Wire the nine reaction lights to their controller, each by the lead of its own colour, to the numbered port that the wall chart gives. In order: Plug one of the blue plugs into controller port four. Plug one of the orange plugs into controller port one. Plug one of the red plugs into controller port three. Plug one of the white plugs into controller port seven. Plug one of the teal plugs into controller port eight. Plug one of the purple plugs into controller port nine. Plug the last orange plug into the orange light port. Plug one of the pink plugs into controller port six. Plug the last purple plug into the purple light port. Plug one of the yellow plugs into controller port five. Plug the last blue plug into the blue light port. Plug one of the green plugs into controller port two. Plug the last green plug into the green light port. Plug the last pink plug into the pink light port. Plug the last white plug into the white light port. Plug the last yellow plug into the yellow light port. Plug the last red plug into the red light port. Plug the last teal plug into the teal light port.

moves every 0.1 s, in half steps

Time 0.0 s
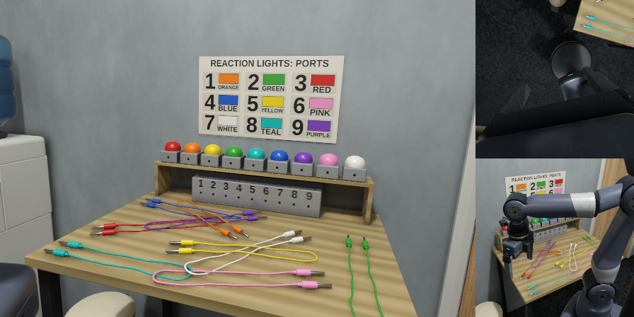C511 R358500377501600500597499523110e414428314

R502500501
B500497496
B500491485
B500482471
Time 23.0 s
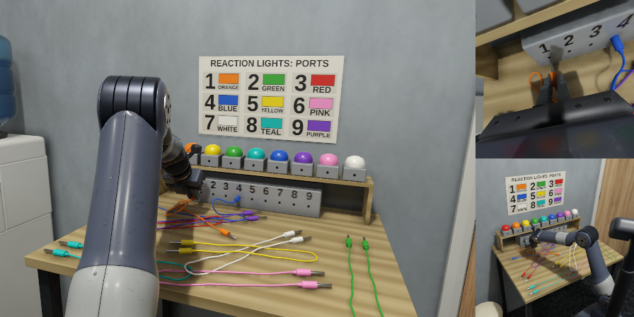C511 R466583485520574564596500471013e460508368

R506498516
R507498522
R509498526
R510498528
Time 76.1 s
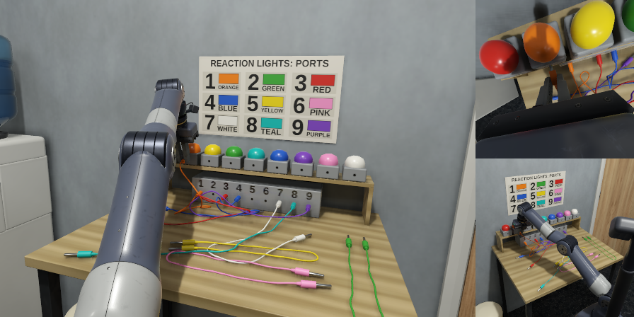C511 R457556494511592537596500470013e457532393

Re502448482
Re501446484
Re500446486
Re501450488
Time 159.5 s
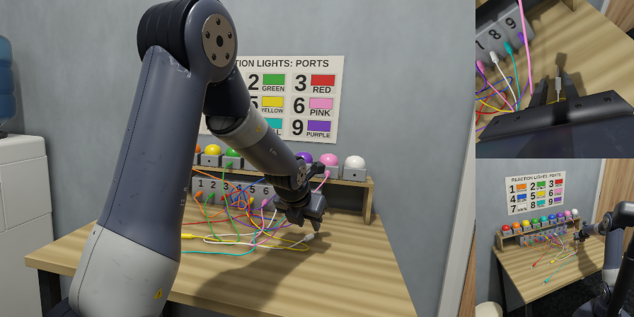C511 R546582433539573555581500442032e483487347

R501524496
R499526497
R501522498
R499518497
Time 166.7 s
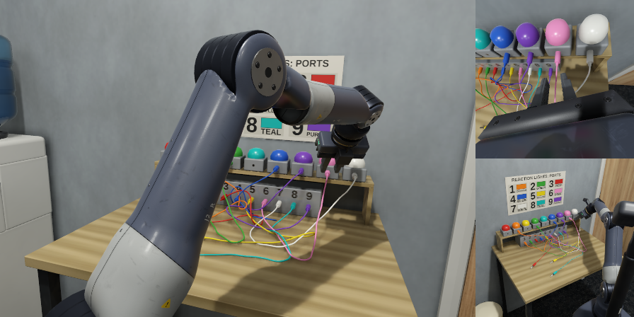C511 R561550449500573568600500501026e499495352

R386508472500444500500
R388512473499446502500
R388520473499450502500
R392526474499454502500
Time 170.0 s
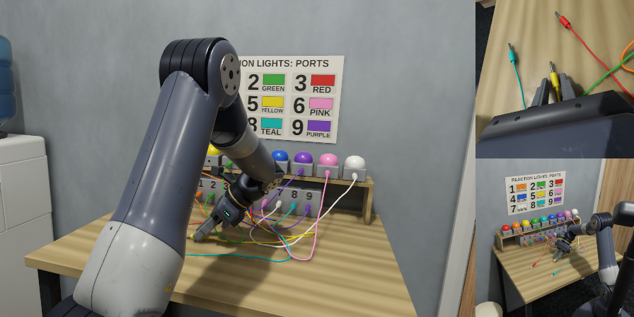C511 R476589428432573507511500599025e485495363

hold
hold
R500496500
R498482499
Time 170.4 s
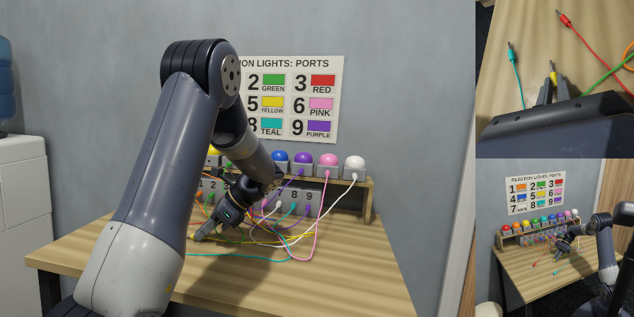C511 R476590428432573507511500599012e485495363

R496466499501502498500
R491458503499514497500
R484458509499528497500
R484468513499544497500
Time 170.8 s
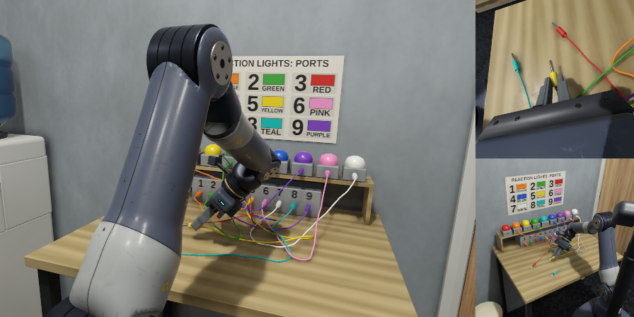C511 R474582430435575514522500598012e481491357

R488480514499556497500
R488486514498562496500
R488488514498564496500
R488488514496562495500
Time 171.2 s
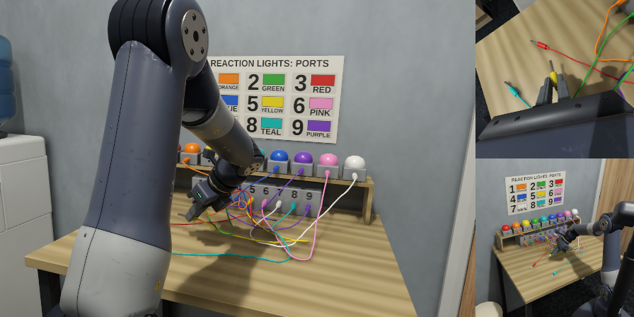C511 R471579433450577540562500578012e473485345

R488486514496560495500
R488486514495562497500
R489488512492562497500
R492488512492558497500
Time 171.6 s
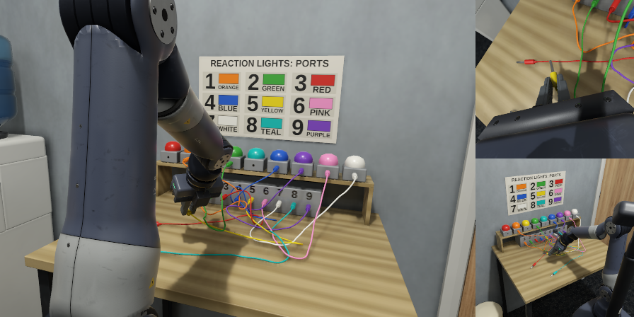C511 R468576436474580554591500542012e466482335

R495488511494556498500
R496488509496554499500
R497488512497554501500
R498486513497554501500
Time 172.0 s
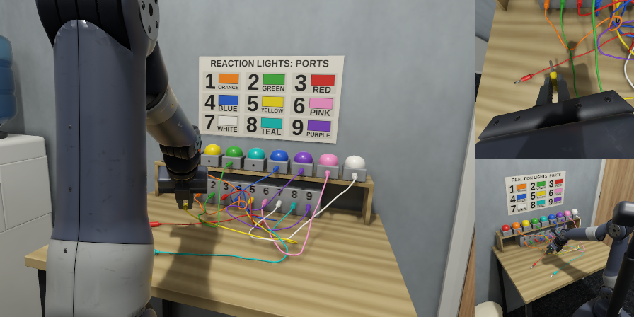C511 R467573439499582557600500503012e463481332

R499482516500554500500
R499474526503550499500
R499460552506530499500
R499446577506510499500
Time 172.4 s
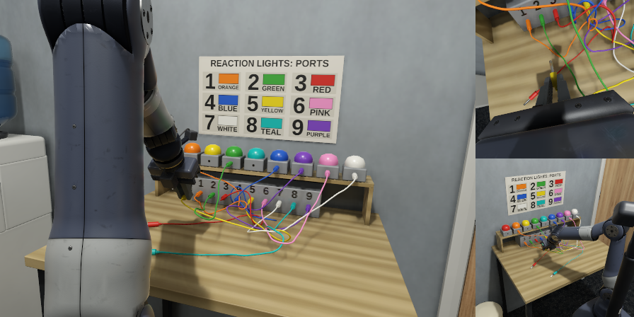C511 R466567446518581556596499471012e461482337

R506442588506502499500
R511446589508500498500
R514458584511500498500
R518474574512500496500
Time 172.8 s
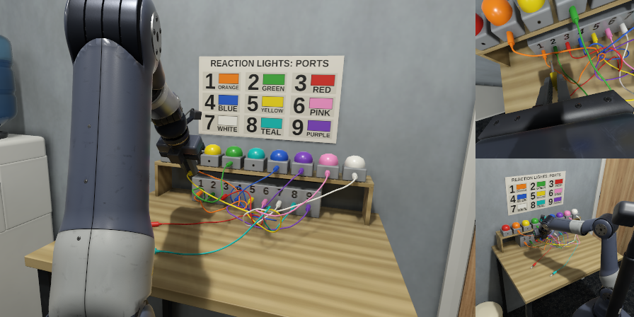C511 R468556465519578560595500470012e461485349

R522488572511500495500
R522496568508500498500
R518500553506500499500
R513498538
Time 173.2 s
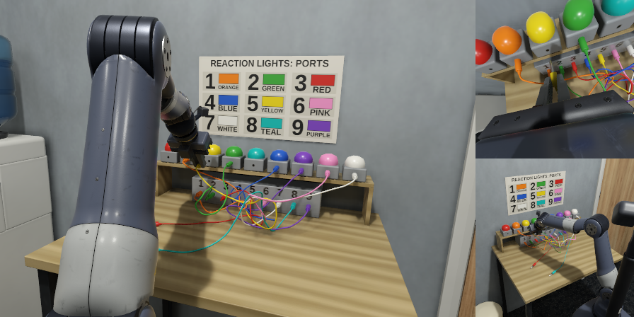C511 R472555479520574564595500470012e462490359

R507498519503500499500
hold
hold
hold
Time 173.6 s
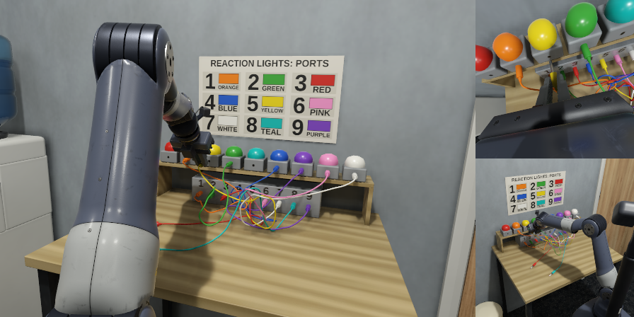C511 R473555483521573565595500470012e462491362

R501498498
hold
hold
hold
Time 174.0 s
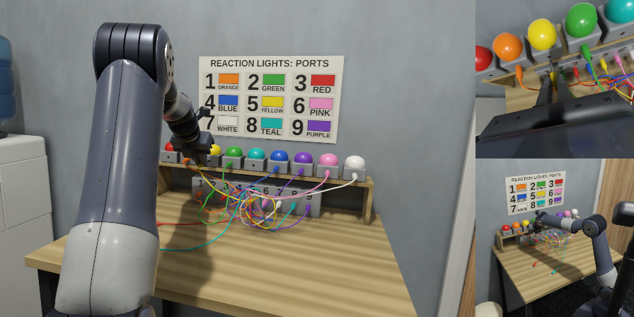C511 R473555483521573565595500470012e462491362

hold
R501498503503500499500
R503496507
R504498512503500499500
R506498516
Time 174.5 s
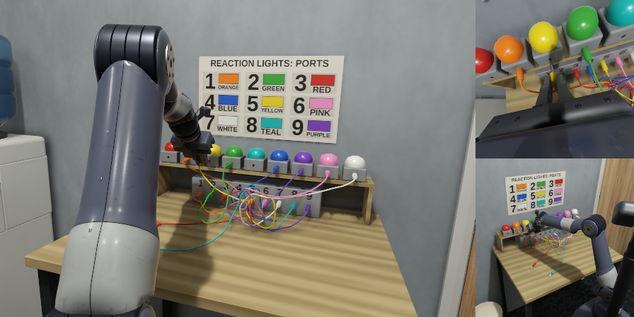C511 R473555484521572566595500470012e462491363

R507498522
R509498526
R513496531
R512498532
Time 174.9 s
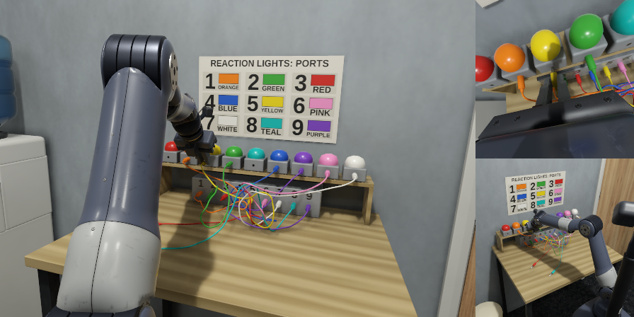C511 R474555488521572566595500470013e462494367

R508498527
R508498524
R506498516
hold
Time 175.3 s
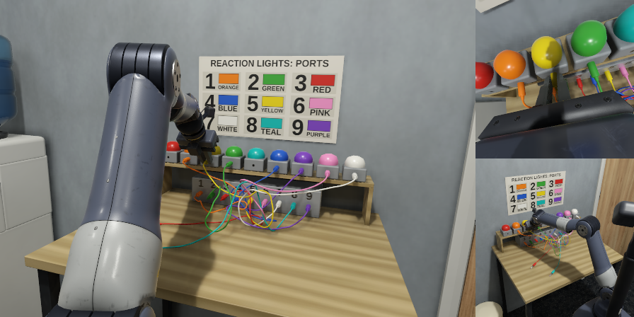C511 R476555492521573565595499470013e463496370

R502498504
R499498497
R499498494
hold
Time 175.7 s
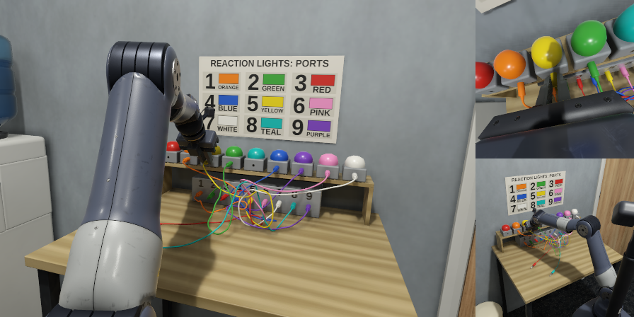C511 R476555492521572566595500470013e463495369

hold
R499496497500500500513
hold
R501498496
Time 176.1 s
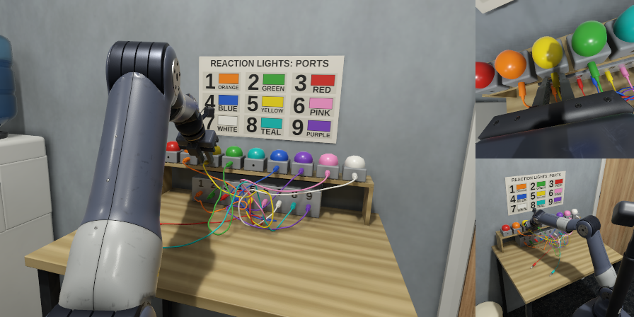C511 R475555492521572566595500470026e463495369

hold
R501496496
R498486489
R494476477500498500500
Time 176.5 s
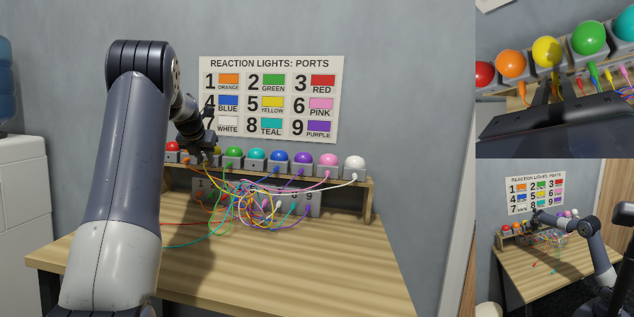C511 R475554491521572566595500470026e463495368

R487472462500484500500
R476474453500468500500
R472488452500452500500
R468504455500442500500
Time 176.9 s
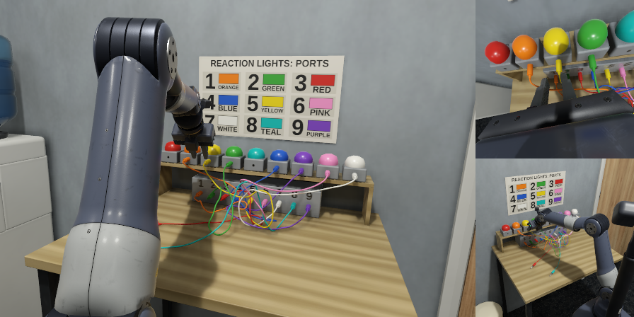C511 R470550482506572569600499492026e464489358

R467516459500440500500
R465522462500438500500
R466526465499438502500
R468526462498438499500
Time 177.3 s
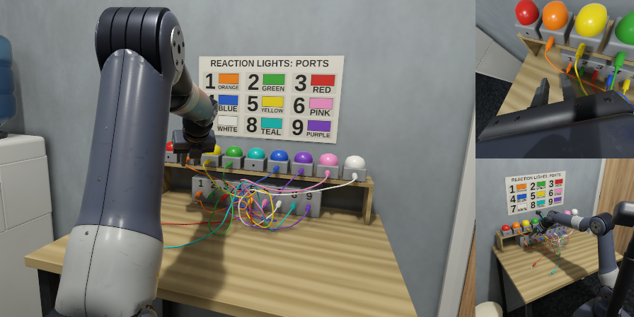C511 R463554474475572564593500536026e467488355

R469528460492440494500
R470530458485440490500
R473530458484440487500
R474532456487442487500
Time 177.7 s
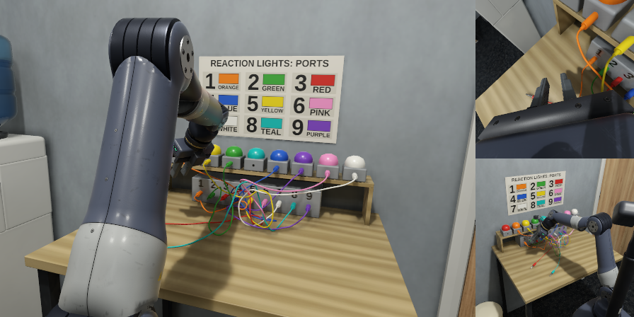C511 R457561465456579542568499573026e469490359

R474530456492442487500
R475530455492440490500
R475530455496438492500
R476530457498438496500
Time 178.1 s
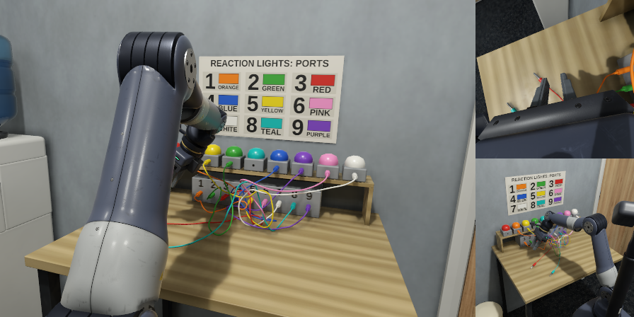C511 R452567457450584519535500594026e469493365

R478524461499438502500
R482522466499442509500
R481532471498456521500
R480544472497472529500
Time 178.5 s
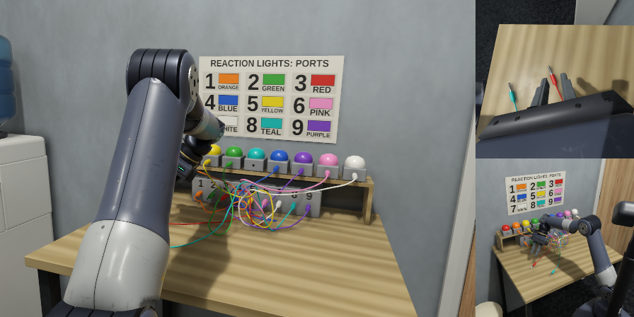C511 R446574448441581492488501599026e470498373

R487544479497486522500
R495536489498496511500
R499520497
hold
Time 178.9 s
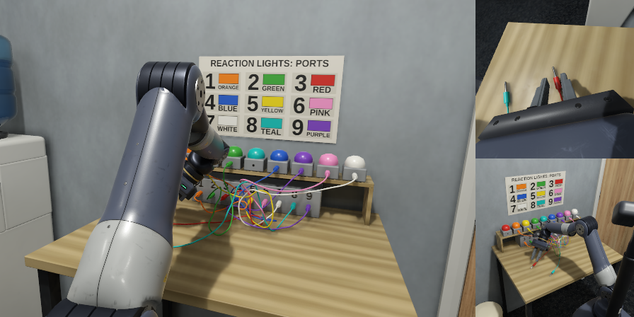C511 R444582446434574487482501598026e471502377

hold
hold
R501508498500498500500
R499520497
R499526497502496501500
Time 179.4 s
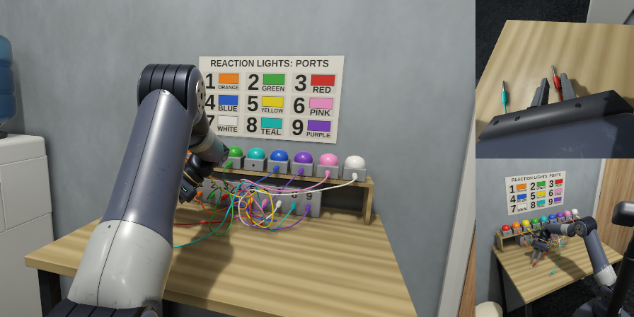C511 R444584446434574486481501598026e471502378

R499526497502496501500
R501524498
R501518498500500500474
R501508498
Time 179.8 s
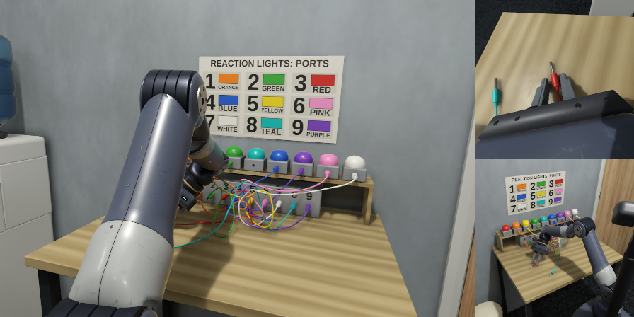C511 R444590446434574486479500598020e472504380

hold
hold
R501496498
R499482497
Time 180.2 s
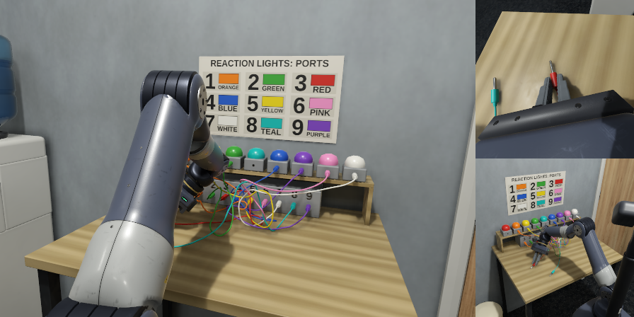C511 R444590446434574486479501598013e472505380

R497466498500502500500
R490456501501512498500
R482458505499528497500
R483470508499544497500
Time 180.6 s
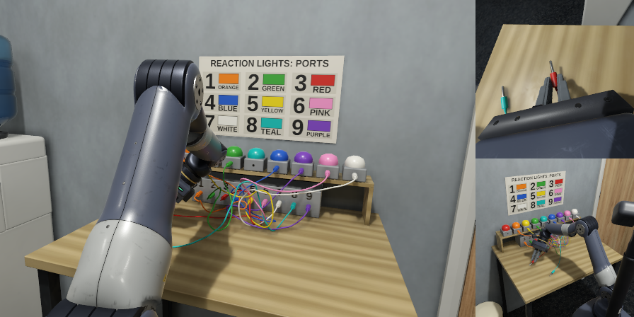C511 R442582446434574493490501599013e470500375

R487482508501556496500
R489486509501562496500
R491488511501564496500
R491490511497562493500
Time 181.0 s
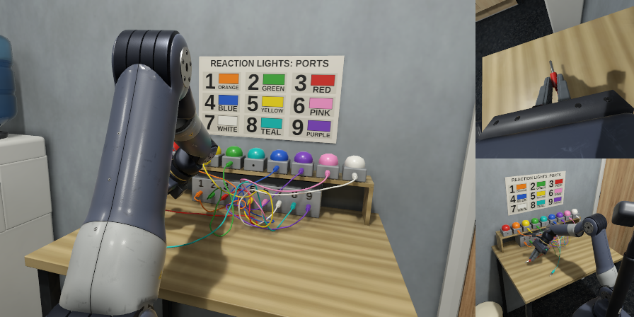C511 R439579449439577522534500594013e467491362

R489488509496562492500
R489488509496562492500
R490488508496564495500
R490490508495564497500
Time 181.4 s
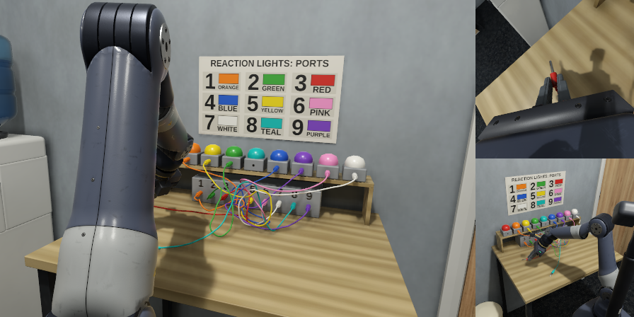C511 R437577451457580541569500572013e462486352

R493490507495564497500
R496488507497560498500
R496488507498558499500
R497488508500560500500
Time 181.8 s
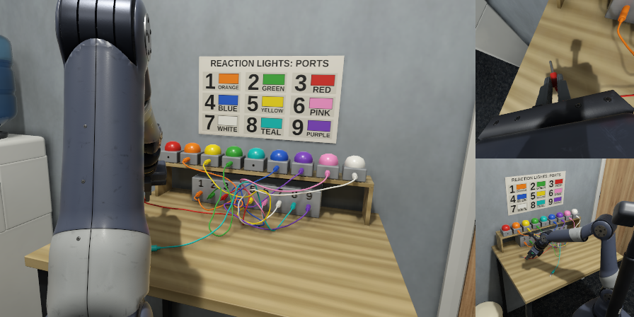C511 R435575453484582555596499528013e457485347

R500488507500560500500
R501488506502560501500
R502484508506562499500
R498472525508552498500
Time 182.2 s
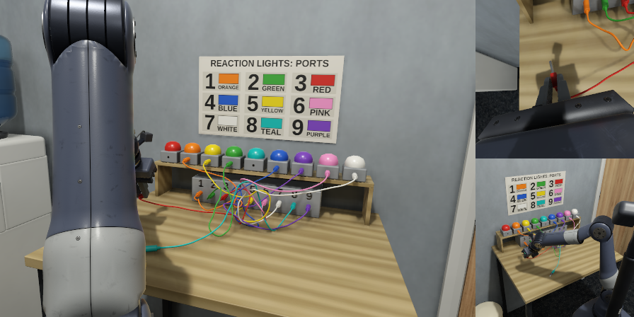C511 R434572455506581558599499490013e453486349

R491454549508530498500
R493440568507512500500
R497436580508504498500
R505444583508502498500
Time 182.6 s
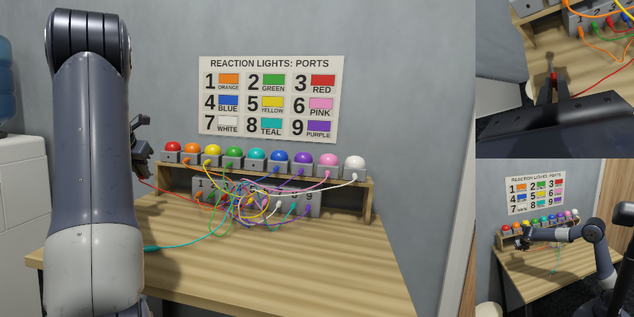C511 R433562467519578560595499470013e449490357

R510462579508500498500
R515478575508500498500
R519492573507500497500
R519498561
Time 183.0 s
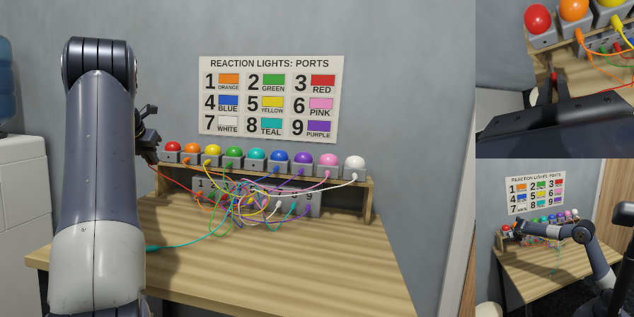C511 R435555484521575563595499469013e447496368

R514498548504498501500
R510498528
hold
hold
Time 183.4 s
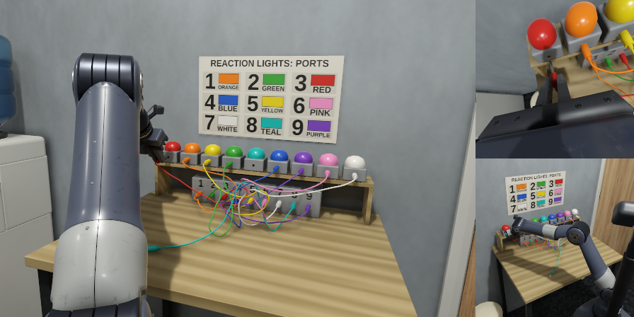C511 R437556493521573565595500470013e448500374

R501496498
hold
hold
hold
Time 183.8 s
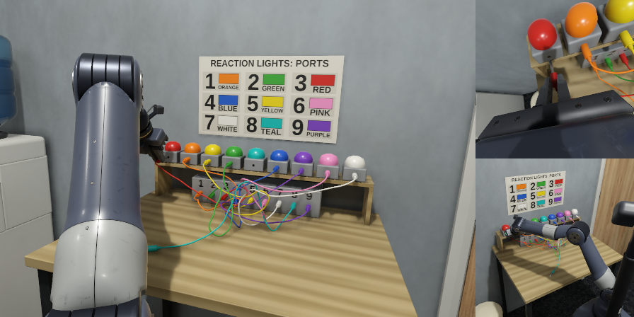C511 R437556493521573565595500470013e448500374

R503496502503502499500
R503496509
R506496513503500499500
R508496517
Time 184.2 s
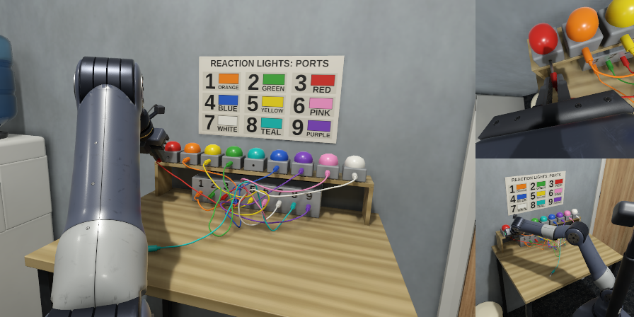C511 R438555496521572566595500470013e447501375

R510496521
R511498527
R510498528
R511498531
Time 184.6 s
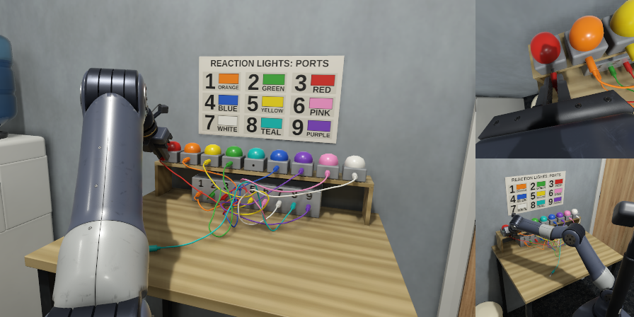C511 R439555500521572566595500469013e447505380

R511498527
R509498526
hold
hold
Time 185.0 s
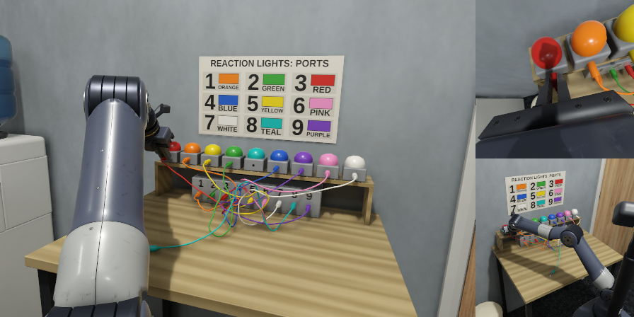C511 R440555503521573565595499469013e448507382

R504498505
R501498498
R502498497
hold
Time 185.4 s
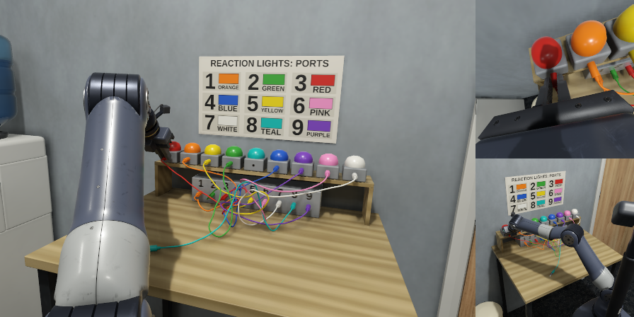C511 R440555503521572566595500470013e448506381

hold
R501496498500502500513
hold
R502498497
hold
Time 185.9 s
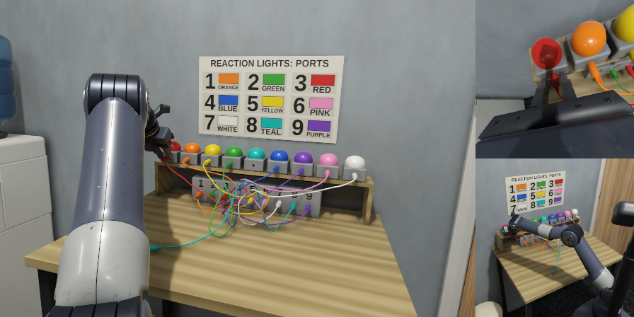C511 R440555503522572566595500469026e448507382

R501492491
R496480481
R497474462500492500500
R498476441500476500500
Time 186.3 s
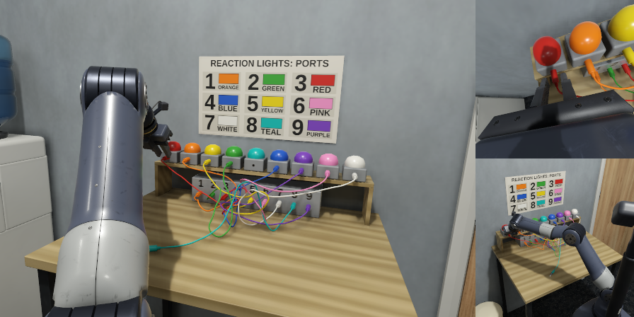C511 R440553500521572566595500470026e448503377

R504484426500460500500
R509498415500446500500
R512512410499440502500
R514518403497440501500
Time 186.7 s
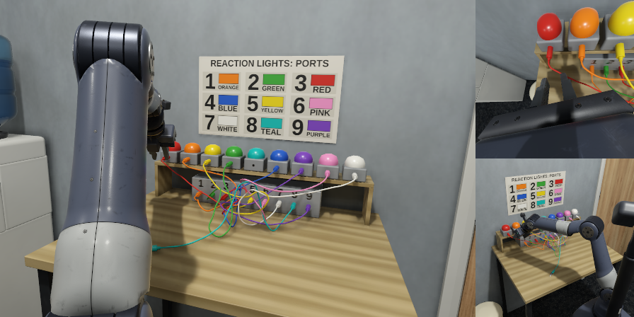C511 R441552482495572569600500508026e456490359

R513522408498442499500
R509524417500440500500
R507528425497440501500
R508534423491440496500
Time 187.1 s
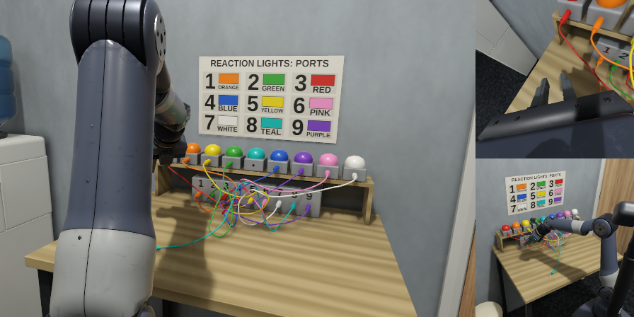C511 R443557463467573560587499549026e463485348

R511540418487438491500
R513542412486438488500
R514544411489436491500
R513546408496434495500
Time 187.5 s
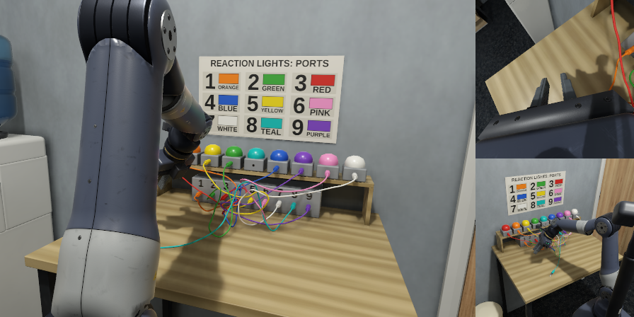C511 R446566445451580534556499583026e466485347

R514546411500436500500
R515544409500436507500
R515540412499438512500
R513536415500440514500
